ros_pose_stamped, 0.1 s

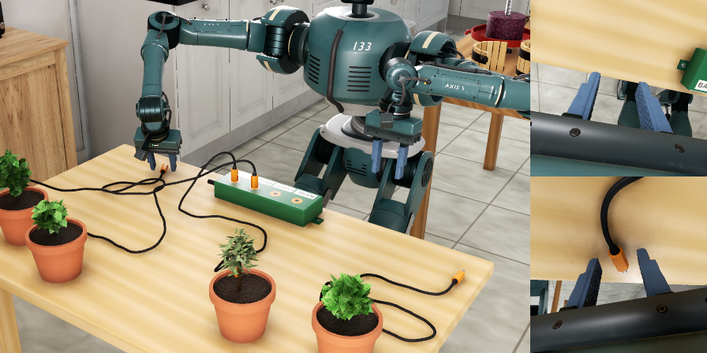R 404 -349 783, -36 -20 -91, 46 -89 1, 44. L 373 268 934, 9 1 -100, 0 -100 -1, 44. Base. Camera 1691 837 1613, -74 -50 -44, -56 83 1
right_pose: {position: {x: 0.4044, y: -0.3495, z: 0.7832}, orientation: {x: 0.950, y: 0.230, z: -0.204, w: 0.054}}
right_gripper: {position: 0.0441}
left_pose: {position: {x: 0.3732, y: 0.2676, z: 0.9339}, orientation: {x: -0.999, y: 0.003, z: -0.047, w: 0.006}}
left_gripper: {position: 0.0441}
base: {forward: 0.0000, left: 0.0000, turn_left: 0.000}

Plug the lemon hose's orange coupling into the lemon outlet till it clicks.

right_pose: {position: {x: 0.4040, y: -0.3485, z: 0.7742}, orientation: {x: 0.950, y: 0.230, z: -0.203, w: 0.055}}
left_pose: {position: {x: 0.3734, y: 0.2676, z: 0.9339}, orientation: {x: -0.999, y: 0.003, z: -0.048, w: 0.006}}
base: {forward: 0.0000, left: -0.0001, turn_left: 0.000}
